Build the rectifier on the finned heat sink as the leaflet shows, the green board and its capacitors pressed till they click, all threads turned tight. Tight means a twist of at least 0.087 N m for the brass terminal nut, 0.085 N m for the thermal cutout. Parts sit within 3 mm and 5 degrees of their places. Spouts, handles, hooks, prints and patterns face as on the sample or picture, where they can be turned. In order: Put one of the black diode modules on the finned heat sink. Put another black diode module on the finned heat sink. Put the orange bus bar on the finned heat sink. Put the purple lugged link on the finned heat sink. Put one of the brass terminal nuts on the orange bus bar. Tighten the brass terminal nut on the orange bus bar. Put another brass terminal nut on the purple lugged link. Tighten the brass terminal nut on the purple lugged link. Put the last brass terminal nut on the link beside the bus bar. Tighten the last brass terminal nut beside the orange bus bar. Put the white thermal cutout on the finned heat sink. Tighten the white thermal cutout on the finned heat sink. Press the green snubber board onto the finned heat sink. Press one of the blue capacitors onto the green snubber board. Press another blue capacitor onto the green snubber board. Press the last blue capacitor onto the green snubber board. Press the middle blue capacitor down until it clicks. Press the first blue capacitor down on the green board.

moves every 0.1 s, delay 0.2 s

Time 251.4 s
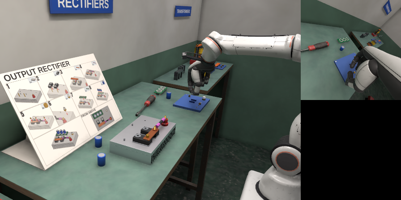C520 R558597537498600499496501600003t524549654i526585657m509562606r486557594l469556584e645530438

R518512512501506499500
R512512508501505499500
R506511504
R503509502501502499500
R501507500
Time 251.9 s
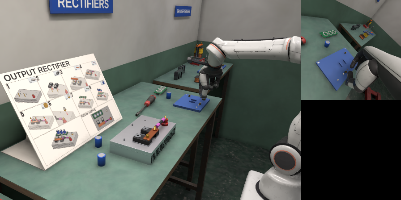C520 R570604546499600499512501599003t524549654i526585657m509562606r486557594l469556584e643530438

R500505500
R500502500
hold
hold
hold
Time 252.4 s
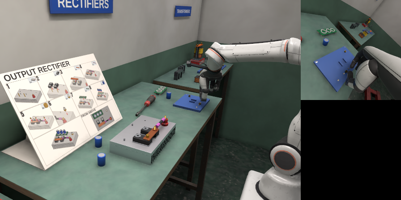C520 R571607546500600500514500599003t524549654i526585657m509562606r486557594l469556584e643530438

hold
hold
hold
R499500500
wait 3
R498502500500501500500
R496505500500502500500
R494508500500503500500
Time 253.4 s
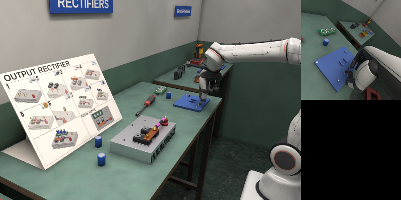C520 R571608546500600500514500599003t524549654i526585657m509562606r486557594l469556584e643530439

R494509500500503500500
R496508500
R499507500
R501506500
R501504500
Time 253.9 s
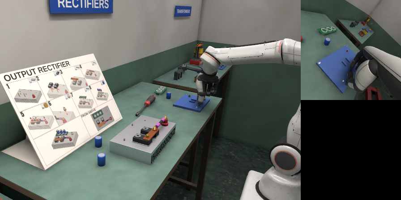C520 R568612546500600500518500598003t524549654i526585657m509562606r486557594l469556584e640529441

R501502500
R500501500
hold
Rt500504500i500497500
Rt500506500i500495500
Ri500495500
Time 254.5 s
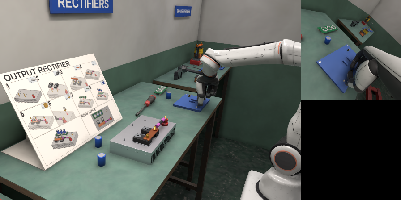C520 R568614546500600500518500598003t524549654i526585657m509562606r486557594l469556584e640529442

Rt500503500i500495500
Rt500502500i501495500
Rt500499500i500499499
Rt501501498i501497497m500500498r500500498l501500499
Rt501504497i501496496m500499495r500500496l501501496
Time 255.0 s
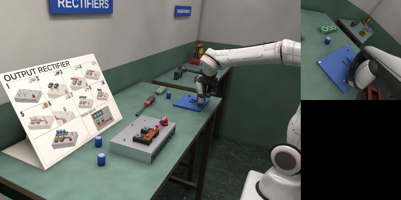C520 R568613546500600500518500598000t524554655i526580658m509562606r486557594l469556584e640529442

Ri501496498r500500496
Rm500500495r500500496l501501496
Rm500500495r500500496l501501497
Rr500500496l501501497
Rm500500496r500501496l500501497
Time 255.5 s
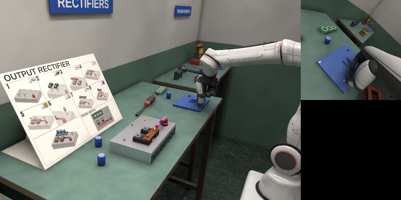C520 R568614546500600500518500598000t525553654i527579656m509561600r486557589l470557580e640529442

Rm500500496r500501496l500501497
hold
R501497500m500501496r499501496l500501497
R501495500
R500493500
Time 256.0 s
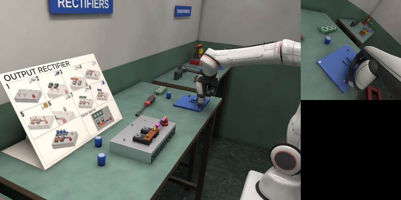C520 R568614546500600500518500598000t525553654i527579656m509561593r486558583l470558575e640529442

R500493500m500502498r500502498l500500499
R500493500
R500495500
R500497500
hold
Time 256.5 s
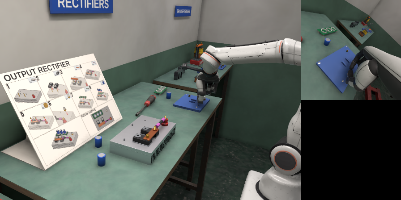C520 R568610546500600500518500598000t525553654i527579656m509564589r486560580l469559573e640529441

hold
hold
R501495500500499500500
R500490499500498500500
R499485497500496500500
R497481494500493500500
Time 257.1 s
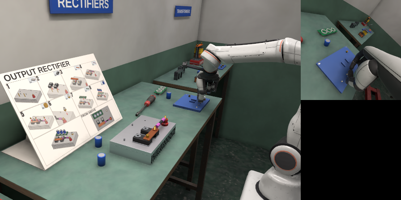C520 R568608546500600500517500598000t525553654i527579656m509564589r486560579l469559572e641529441

R491474487500488500500
R485470479499483500500
R479472470499477500500
R476478465500474500500
R476484464500473501500
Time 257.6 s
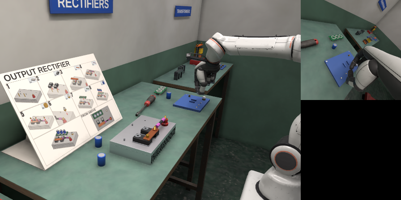C520 R563596539501600500495500600000t525553654i527579656m509564589r486560579l469559572e645530437

R476489464499472501500
R477492465499472501500
R478495465499473501500
R478496466498472501500
R478497466498472501500
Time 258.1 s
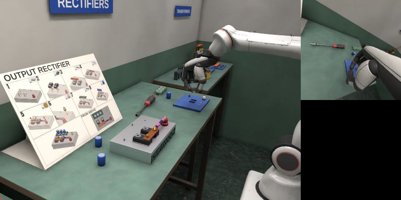C520 R551589520501600501447499585000t525553654i527579656m509564589r486560579l469559572e654533432

R478498466499472501500
R479499466499472501500
R478500465498472501500
R478500464498472501500
R477501463498473501500
